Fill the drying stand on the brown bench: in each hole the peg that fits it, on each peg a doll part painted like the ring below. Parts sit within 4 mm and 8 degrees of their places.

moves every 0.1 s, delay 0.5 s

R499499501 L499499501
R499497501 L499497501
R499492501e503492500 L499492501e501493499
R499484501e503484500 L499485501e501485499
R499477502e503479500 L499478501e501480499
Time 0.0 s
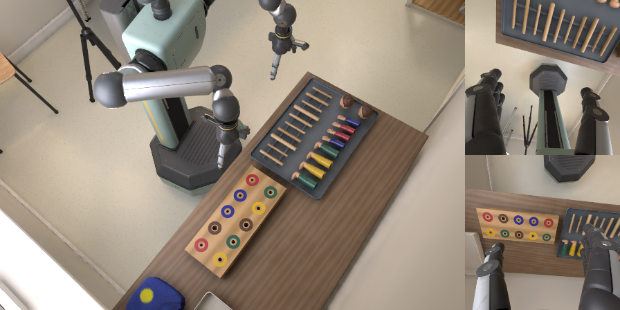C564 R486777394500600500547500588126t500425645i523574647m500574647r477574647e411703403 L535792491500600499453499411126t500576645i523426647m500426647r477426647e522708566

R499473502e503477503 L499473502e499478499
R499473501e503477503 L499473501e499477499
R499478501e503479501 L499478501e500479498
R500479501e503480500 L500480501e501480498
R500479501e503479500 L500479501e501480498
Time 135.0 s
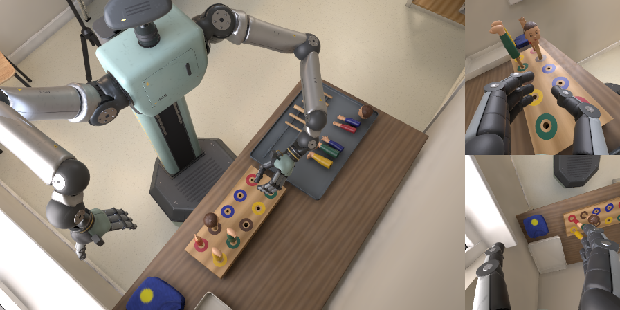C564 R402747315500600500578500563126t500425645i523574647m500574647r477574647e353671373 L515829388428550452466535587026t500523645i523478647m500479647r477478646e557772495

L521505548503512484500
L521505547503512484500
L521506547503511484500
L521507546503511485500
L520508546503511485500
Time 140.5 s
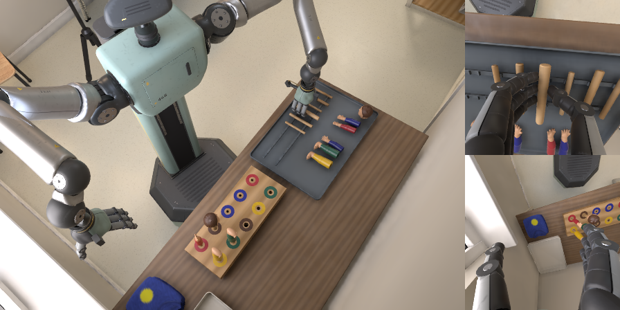C564 R403747315500600500578500563126t500425645i523574647m500574647r477574647e353671373 L561851476499600495561505579012t500516645i523486647m500486647r477486646e548742542

L493482485499494509500
L489477475498492512500t500490496i500505498m500506498r500505498
L486476468498490514500t500491496
L484478464499489515500t500490496
L483482463499490515500t500489496i500506498m500507498e514507476
L483485463498490515500t500490496i500505498m500506498e513503477
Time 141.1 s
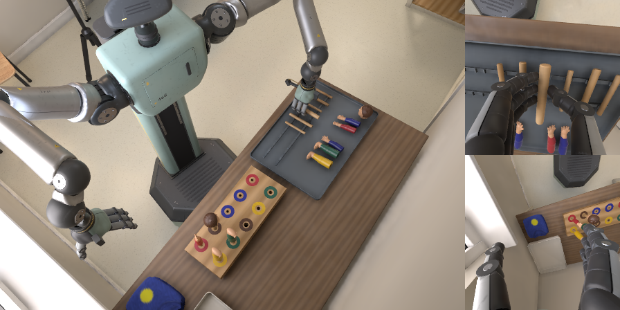C564 R403747315500600500578500563126t500425645i523574647m500574647r477574647e353671373 L560848474494600494559508581012t500516645i523486647m500486647r477486646e549742541

L483486461498489515500t500491497i500504499e512504476
L482488462498490515500i500505499e510509477
L481489461498490515500
L482490460498489515500r500504499
L482491459498489515500t500489496i500505498
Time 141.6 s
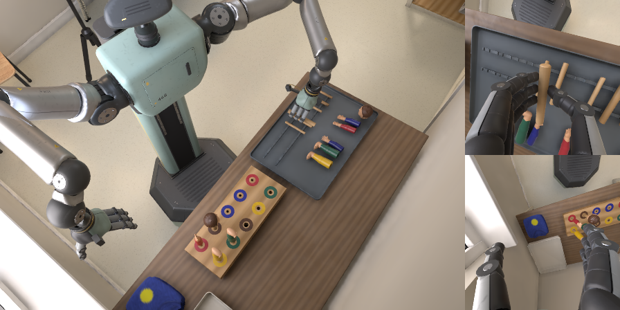C564 R403747315500600500578500563126t500425645i523574647m500574647r477574647e353671373 L551837455469594488538523589012t500516645i523487646m500487647r477486646e555745529

L482492460498489515500t500488495i500506497m500507497r500505498
L482492461497489515500t500487495r500506498
L481493461497490515500
L481494461498490515500i500506498
L481495460498489515500
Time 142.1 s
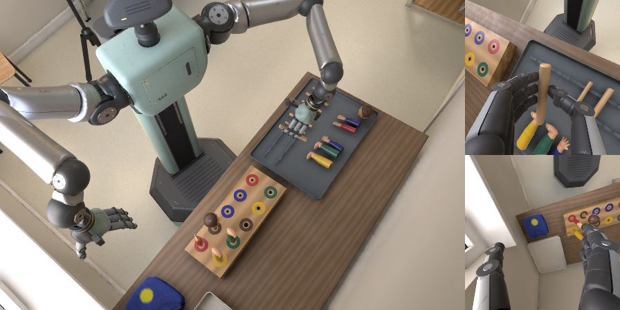C564 R403747315500600500578500563126t500425645i523574647m500574647r477574647e353671373 L540831434447582478512533594012t500516645i523487647m500487647r477486646e559751517

L481495460498489515500
L481496460497489514500e499517484
L481496461497489514500
L482496461497489515500
L481498461498489515500
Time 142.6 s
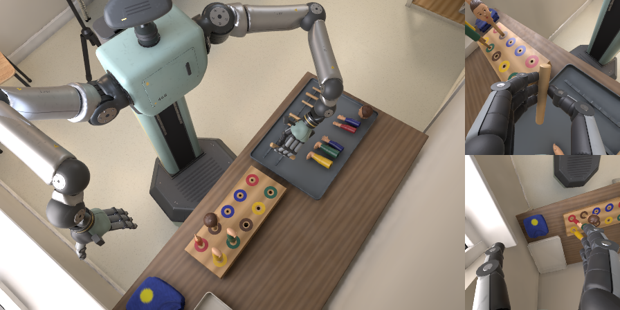C564 R402747315500600500578500563126t500425645i523574647m500574647r477574647e353671373 L529827411432564464483534592012t500516645i523487646m500487647r477486646e560759507

L480499460498489514500
L480499460497489514500
L479500461497489515500
L479501461498489515500
L479503462498489514500
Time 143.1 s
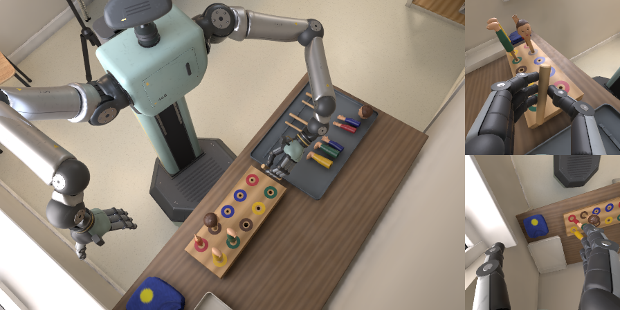C564 R402747315500600500578500563126t500425645i523574647m500574647r477574647e353671373 L518825389426542448456528585012t500516645i523487646m500487647r477486646e558771498

L479505462498488514500
L480506467498489513500e478529483
L483507474498491512500
L487506481498493509500
L491504488499495506500
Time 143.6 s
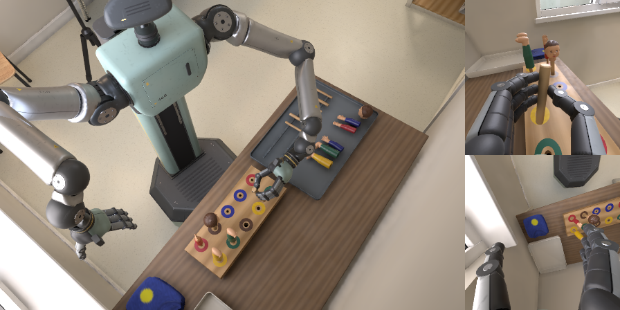C564 R402747315500600500578500563126t500425645i523574647m500574647r477574647e353671373 L505825364429518431433513573012t500516645i523487646m500487647r477486646e549788489

L495502494500497503500t500490496i500505498m500506498
L497502499t500491497i500504499r500505499
L499500500
Lm500505498r500505498
hold
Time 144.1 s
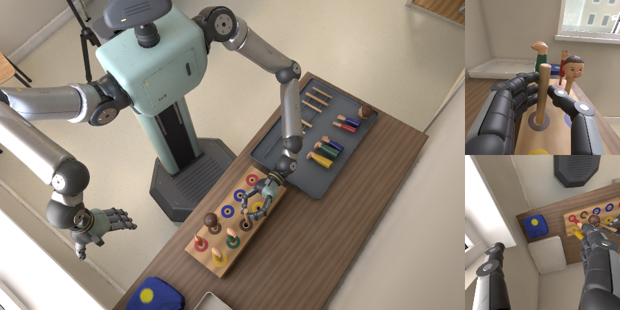C564 R402747314500600500578500563126t500425645i523574647m500574647r477574647e353671373 L497828351438503422422499562012t500516645i523487646m500487647r477486646e538800482

hold
hold
L500499502
L500499503
hold
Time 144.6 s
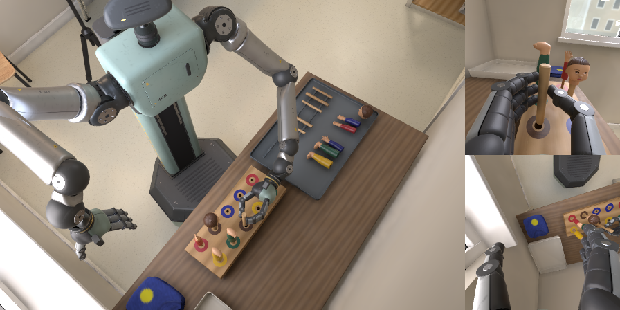C564 R402747314500600500578500563126t500425645i523574647m500574647r477574647e353671373 L496829350439503421421499561012t500516645i523486647m500486647r477486646e537801482

hold
L500499501
hold
hold
L501501500
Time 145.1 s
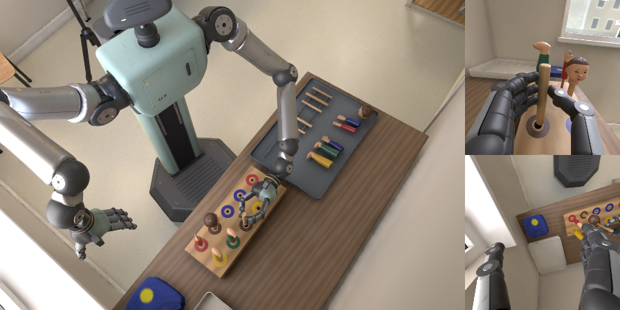C564 R402747314500600500578500563126t500425645i523574647m500574647r477574647e353671373 L496829350439503421421499561012t500516645i523486647m500486647r477486646e537801482

L502503500
L502504500
L501505500
L500504501
L500502502
L500501502
L500501501
L500502501
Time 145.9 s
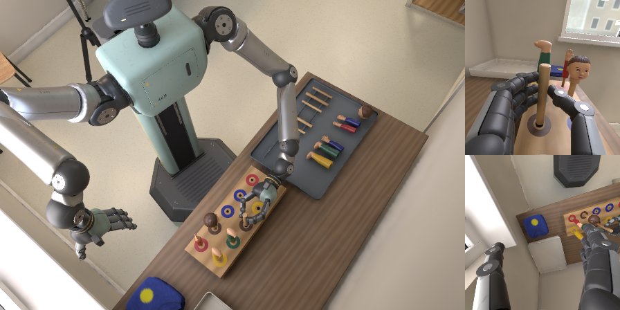C564 R402747314500600500578500563126t500425645i523574647m500574647r477574647e353671373 L497831350439503421421499561012t500516645i523486647m500486647r477486646e537801481

hold
L499502501
L499503501
L500505501
L500505501
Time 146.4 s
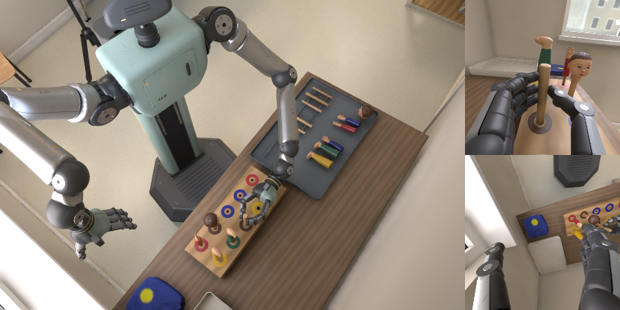C564 R402747314500600500578500563126t500425645i523574647m500574647r477574647e353671373 L497832350439503421421499561012t500516645i523486647m500486647r477486646e536801481

L500505501
L500505501
L500504501
L500504502
L500505502
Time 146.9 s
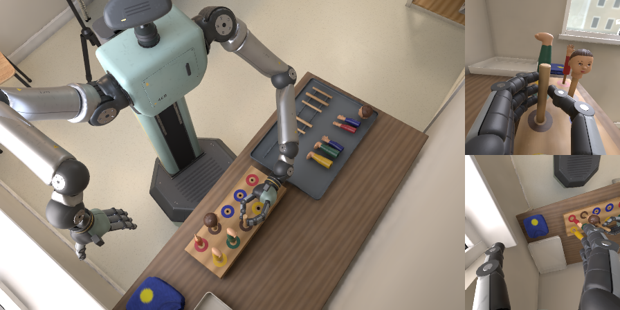C564 R402747314500600500578500563126t500425645i523574647m500574647r477574647e353671373 L497835350439503421421499561012t500516645i523486647m500486647r477486646e536802480

L500505501
L500503501
hold
hold
Lt500489496i500506498
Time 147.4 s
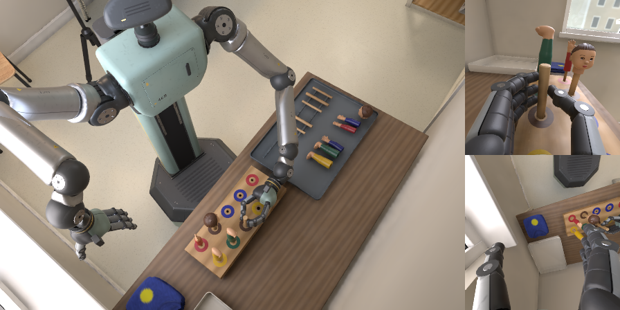C564 R402747314500600500578500563126t500425645i523574647m500574647r477574647e353671373 L497838350439503421421499561012t500516645i523486647m500486647r477486646e535803479

L500501501t500492497i500505498m500504499r500504499
Lt500498500i500501500m500501500r500501500
Lt500501500i500499500m500499500r500499500
hold
Lt500501500i500499500m500499500r500499500
Li500499500m500499500r500499500
Lt500503500i500496500m500496500r500496500
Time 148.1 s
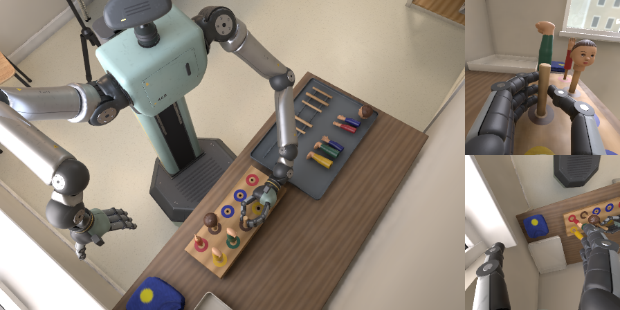C564 R402747314500600500578500563126t500425645i523574647m500574647r477574647e353671373 L497839350439502421421499561013t500516645i523486647m500486647r477486646e534803479

Lt500505500i500496500m500496500r500496500
Li500496500m500496500
Lt500502499r500498500
hold
Lr500499500
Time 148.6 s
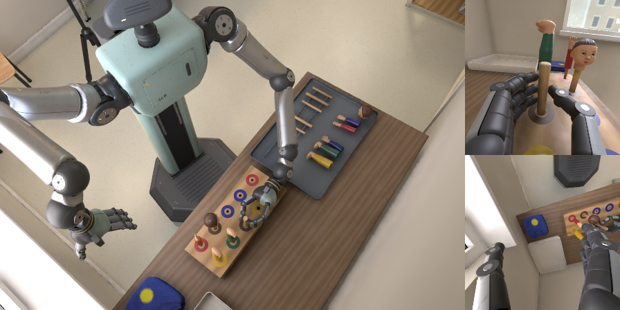C564 R402747314500600500578500563126t500425645i523574647m500574647r477574647e353671373 L497839350439503421421499561017t500518646i523484647m500484647r477484646e534803479

L500499502t500501500i500498500m500498500r500498500
L503498506500500499500r500498500
L506498511500502497500
L511498517500505493500t500501500
L514496523501508489500
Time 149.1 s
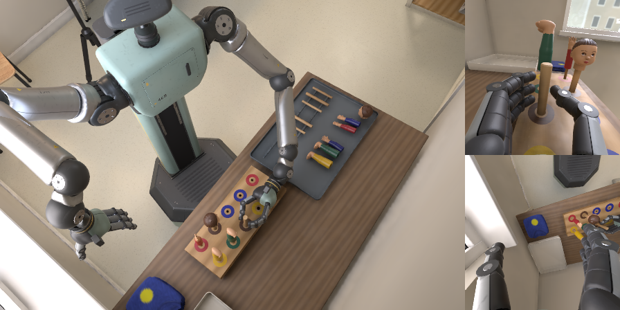C564 R402747314500600500578500563126t500425645i523574647m500574647r477574647e353671373 L497839350439503421421499561024t500522645i523480647m500480647r477481646e534803479

L517495529502510486500
L519494534502511484500t500498500i500503500m500503500r500502500e528466512
L518495536502511484500t500499500i500501500m500501500r500501500e526465512
L517495536502511484500t500495499i500503499m500503499r500502500
L516496536502512484500t500499500i500502500m500502500
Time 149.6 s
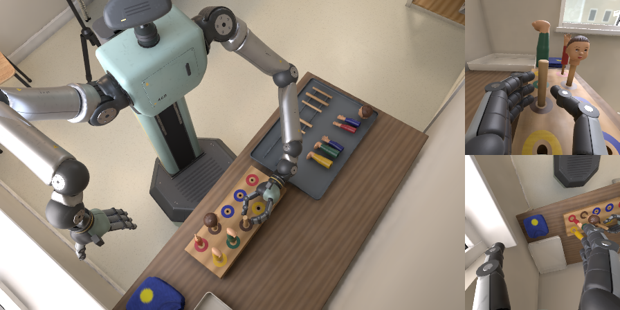C564 R402747314500600500578500563126t500425645i523574647m500574647r477574647e353671373 L502838358433512426427508568027t500523645i523478647m500479647r477479646e540798482

L516496536502512484500t500499500
L516496536502512484500t500495498i500504499m500503499r500503499
L515496536502512483500t500499500i500502500m500502500r500501500
L514497536502511484500t500498500
L514498536502511484500t500495498i500503499m500503499r500503499
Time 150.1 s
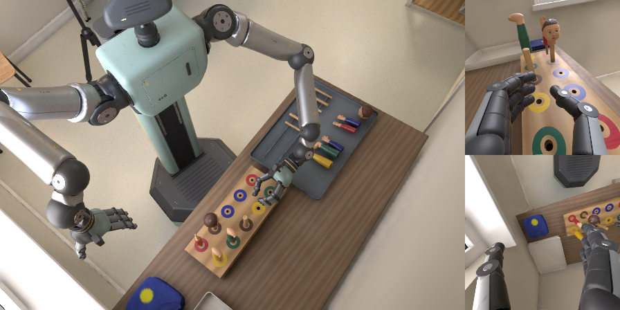C564 R402747315500600500578500563126t500425645i523574647m500574647r477574647e353671373 L511837375427532440445524580022t500520645i523481647m500481646r477480646e553780490

L513499536503511484500t500501500i500501500m500501500r500500501
L514499536503512484500t500501501i500499500m500499500r500501500
L513500537503512484500e504477511
L513500536502511484500
L513501537502511484500
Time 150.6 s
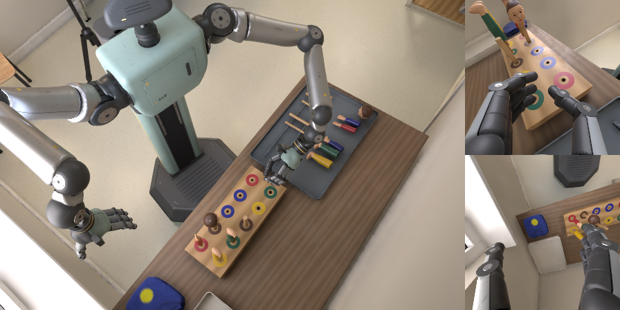C564 R402747315500600500578500563126t500425645i523574647m500574647r477574647e353671373 L521836395430556456471535589017t500518644i523484646m500484646r477482646e559766497

L512502537502512484500
L512502536502512484500
L512503536503511484500
L512505536503511483500
L511505536502511484500
